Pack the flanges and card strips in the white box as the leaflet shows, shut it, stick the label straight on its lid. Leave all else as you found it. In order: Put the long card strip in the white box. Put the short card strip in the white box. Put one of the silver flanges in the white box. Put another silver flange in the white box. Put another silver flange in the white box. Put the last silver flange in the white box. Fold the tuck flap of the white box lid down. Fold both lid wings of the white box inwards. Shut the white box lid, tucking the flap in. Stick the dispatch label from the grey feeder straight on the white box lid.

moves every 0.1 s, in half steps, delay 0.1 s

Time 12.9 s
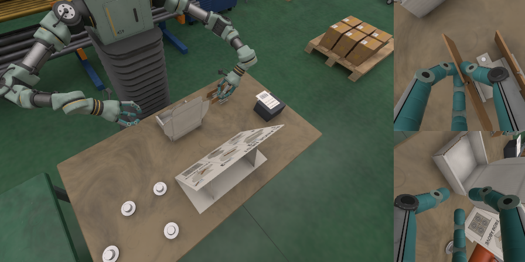C558 R437665375569567527570447452032t500476647i520512647m479512647e328632379 L536690429450579463441500580000t500510646i505496646m494496646e538641515

L401452440
L397458438i482511487
L397464436500500500500
L397468434
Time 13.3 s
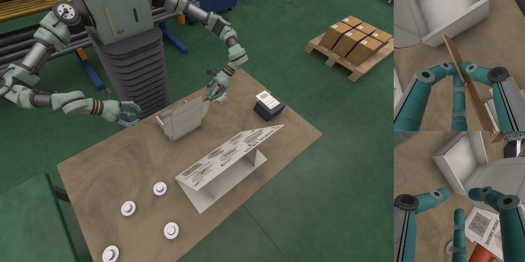C558 R437666375569567527570447451032t500476647i520512647m479512647e328632379 L519682418450579463440500580000t500510646i505496646m494496646e538640508

L397476432
L395484432e471514420
L393496434
L395504438
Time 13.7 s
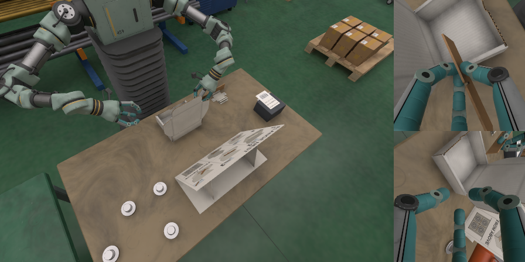C558 R437665375569567527570447451032t500476647i520512647m479512647e328632379 L500679405451579463440500580000t500510646i505496646m494496646e533642494

L401510444
L411512449
L431512461
L454510475
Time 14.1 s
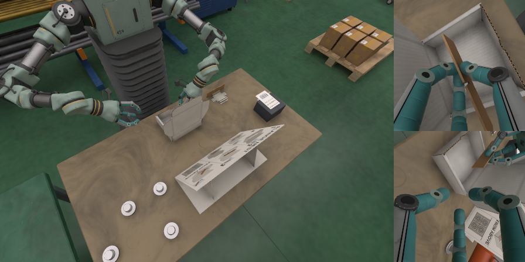C558 R437666375569566527570447451032t500476647i520512647m479512647e328632379 L481682393450579463440500580000t500510646i505496646m494496646e527645483

L478504488
hold
hold
hold
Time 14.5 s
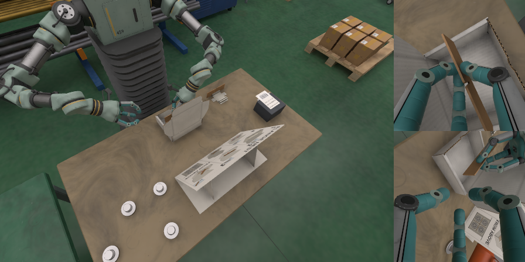C558 R437665375569566527570447451032t500476647i520512647m479512647e328632379 L479682391451579463440500580000t500510646i505496646m494496646e525645481

hold
hold
L502498506
hold
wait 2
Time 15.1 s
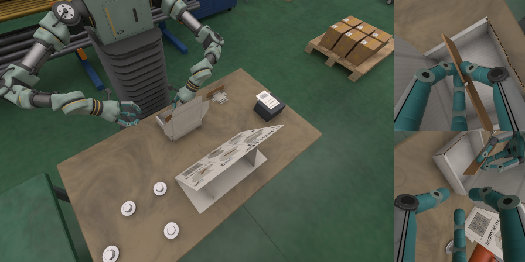C558 R437666375569566527570447451032t500476647i520512647m479512647e328632379 L479683392450579463440500580000t500510646i505496646m494496646e525645481

L500496502
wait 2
L500500502
L502506500502502500500
L502516498502504500500
L502524496502504500500
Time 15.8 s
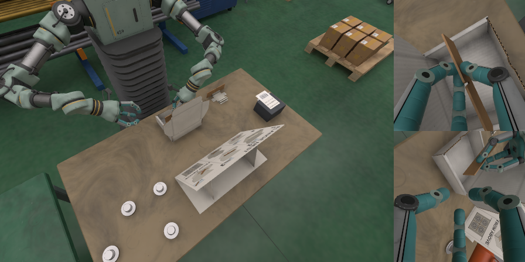C558 R437666375569566527570447451032t500476647i520512647m479512647e328632379 L479683392450579464441499581000t500510646i505496646m494496646e525646480

L502532498
L500538500
L500542502
L500542502
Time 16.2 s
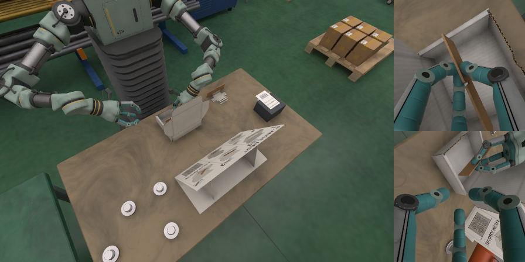C558 R437666375569566527570447451032t500476647i520512647m479512647e328632379 L479690391450579465442499582000t500510646i505496646m494496646e523649480

L502536502500500500500
L500532504
L500524504
L498518504
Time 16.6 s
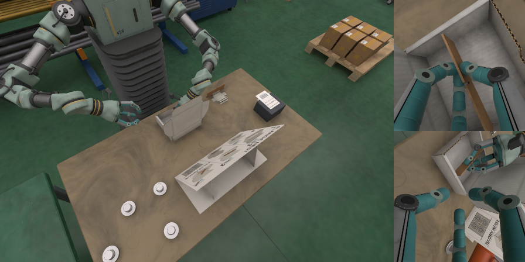C558 R437666375569566527570447451032t500476647i520512647m479512647e328632379 L479697391450579466442499582000t500510646i505496646m494496646e521652481

L500510502
L500504502
L500500502
hold
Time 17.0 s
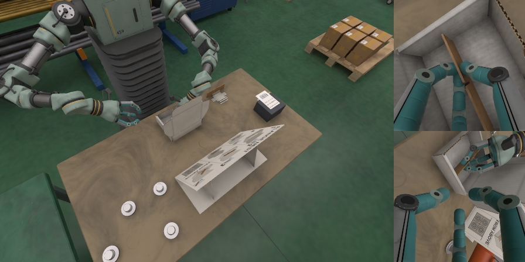C558 R437666375569566527570447451032t500476647i520512647m479512647e328632379 L479699391450579466442499582000t500510646i505496646m494496646e520653481

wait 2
Lt500492496i491506494m510506494
Lt500501500i499500500m501500500
Lt500502500i501499500m499499500
Lt500502500i502499500m498499500
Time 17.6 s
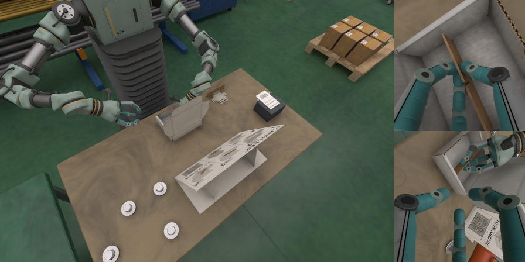C558 R437666375569566527570447451032t500476647i520512647m479512647e328632379 L479699391450579466442499582003t500512647i506495647m493495647e520653481

Lt500503499i503498499m497499499
Lt500507500i508496500m493496500
Lt500510500i510495500m491495500
Lt500506500m492496501
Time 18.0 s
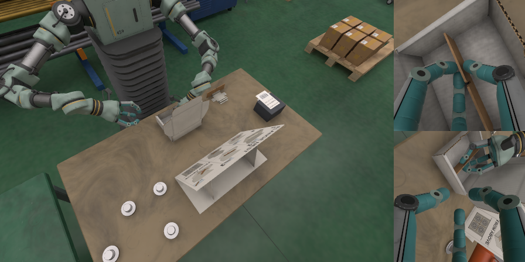C558 R437666375569566527570447451032t500476647i520512647m479512647e328632379 L479699391450579466442499582016t500518647i513492646m487492646e520653481

hold
hold
L502498502m498499500
hold
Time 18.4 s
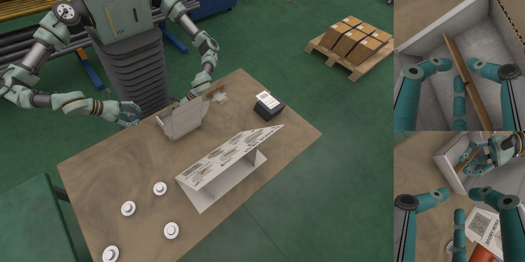C558 R437666375569566527570447451032t500476647i520512647m479512647e328632379 L479699391450579466442499581025t500521646i517489646m482490647e520653481

Li501500500
L500496502
L500494502
L500490502
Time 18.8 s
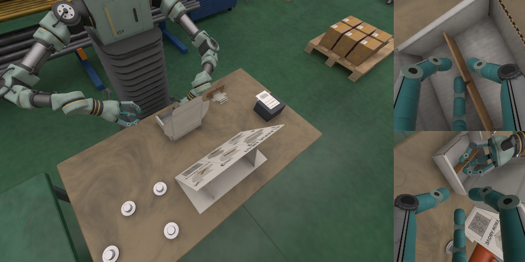C558 R437666375569566527570447451032t500476647i520512647m479512647e328632379 L479699390450579466442499582026t500521646i518489646m482489646e520653480

L500482502
L500470504
L504462508
L512454518
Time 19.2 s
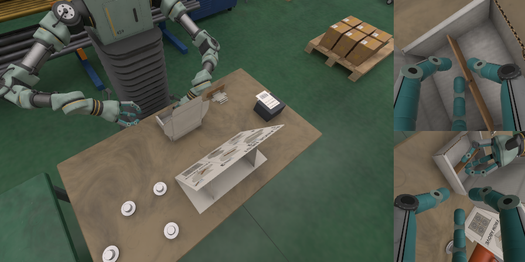C558 R437666375569566527570447451032t500476647i520512647m479512647e328632379 L480695391450579465442499581026t500521646i518489646m482489646e521651480

L529452532
L549452551
L565456569e543482561
L577460581
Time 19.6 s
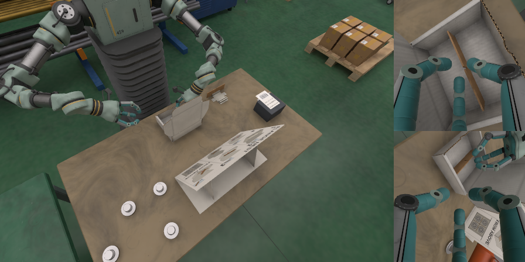C558 R437666375569566528570447451032t500476647i520512647m479512647e328632379 L489686400450579465442499581026t500521646i518489646m482489646e528647488

L583466587
L585472589
L587480589t500501500i501499500m499500500
L587490591498500500500
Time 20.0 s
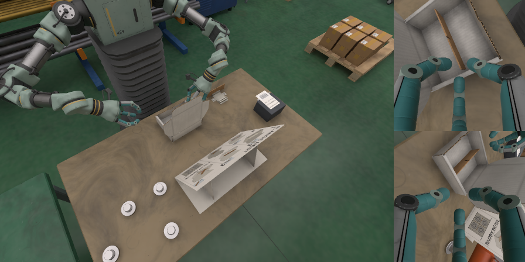C558 R437665375569566527570447451032t500476647i520512647m479512647e328632379 L502682413450579465442499581026t500521646i518489646m482489646e536643504

L587498591
L587502591t500501500
L587504589500498500500
L589508589
